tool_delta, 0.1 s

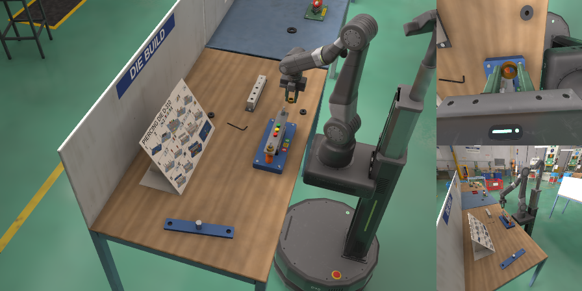R 309 1344 1587, 0 100 0, 95 0 -32, 28. Base. Camera 1493, -1 72 70, 100 2 0

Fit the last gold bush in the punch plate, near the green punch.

R464489479500499500472 B500500500
